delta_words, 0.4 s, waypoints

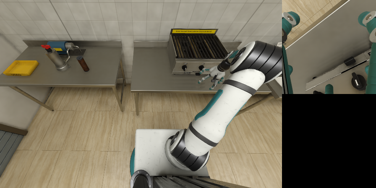R 551 661 569, 0 98 19, 1 -19 98, 146, tips 0 -81 147, 77 -25 147, 47 66 147, -47 66 146, -77 -25 146. Base. Camera 803, 0 84 54, 100 0 0

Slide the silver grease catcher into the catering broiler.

done
